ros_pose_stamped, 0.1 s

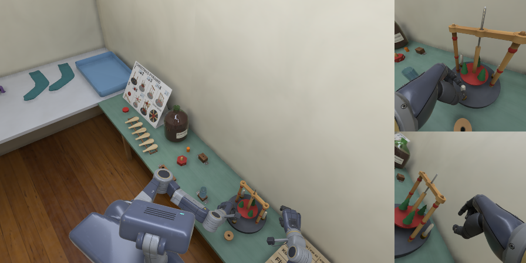R 579 -260 196, 50 28 -82, 72 39 58, 16, tips 15 25 124, 15 68 125, 7 43 74, -10 40 66, -22 39 59. L 500 -82 88, 30 -47 -83, -86 -51 -2, 3, tips 15 -33 124, 16 -57 126, 6 -45 63, -10 -42 56, -22 -42 51. Base. Camera -125 -198 1304, 58 36 -73, 58 -81 6
right_pose: {position: {x: 0.5791, y: -0.2600, z: 0.1957}, orientation: {x: 0.487, y: 0.819, z: 0.261, w: 0.151}}
right_gripper: {position: 0.0155}
right_thumb: {thumb_x: 0.0146, thumb_y: 0.0252, thumb_z: 0.1244}
right_index: {index_x: 0.0151, index_y: 0.0683, index_z: 0.1253}
right_middle: {middle_x: 0.0065, middle_y: 0.0432, middle_z: 0.0740}
right_ring: {ring_x: -0.0101, ring_y: 0.0399, ring_z: 0.0659}
right_little: {little_x: -0.0217, little_y: 0.0395, little_z: 0.0594}
left_pose: {position: {x: 0.4999, y: -0.0815, z: 0.0884}, orientation: {x: 0.830, y: -0.476, z: 0.259, w: 0.133}}
left_gripper: {position: 0.0029}
left_thumb: {thumb_x: 0.0151, thumb_y: -0.0328, thumb_z: 0.1242}
left_index: {index_x: 0.0159, index_y: -0.0567, index_z: 0.1258}
left_middle: {middle_x: 0.0064, middle_y: -0.0447, middle_z: 0.0633}
left_ring: {ring_x: -0.0104, ring_y: -0.0422, ring_z: 0.0563}
left_little: {little_x: -0.0217, little_y: -0.0416, little_z: 0.0512}
base: {forward: 0.0000, left: 0.0000, turn_left: 0.000}

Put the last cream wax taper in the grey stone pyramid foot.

right_pose: {position: {x: 0.5791, y: -0.2602, z: 0.1956}, orientation: {x: 0.487, y: 0.819, z: 0.261, w: 0.151}}
right_gripper: {position: 0.0153}
right_thumb: {thumb_x: 0.0146, thumb_y: 0.0253, thumb_z: 0.1244}
right_index: {index_x: 0.0151, index_y: 0.0685, index_z: 0.1251}
right_middle: {middle_x: 0.0065, middle_y: 0.0433, middle_z: 0.0742}
right_ring: {ring_x: -0.0101, ring_y: 0.0398, ring_z: 0.0659}
right_little: {little_x: -0.0218, little_y: 0.0396, little_z: 0.0590}
left_pose: {position: {x: 0.5001, y: -0.0818, z: 0.0814}, orientation: {x: 0.830, y: -0.476, z: 0.259, w: 0.133}}
left_gripper: {position: 0.0002}
left_thumb: {thumb_x: 0.0159, thumb_y: -0.0423, thumb_z: 0.1213}
left_index: {index_x: 0.0177, index_y: -0.0466, index_z: 0.1225}
left_middle: {middle_x: 0.0064, middle_y: -0.0441, middle_z: 0.0638}
left_ring: {ring_x: -0.0101, ring_y: -0.0421, ring_z: 0.0564}
left_little: {little_x: -0.0211, little_y: -0.0411, little_z: 0.0515}
base: {forward: -0.0002, left: 0.0000, turn_left: 0.000}
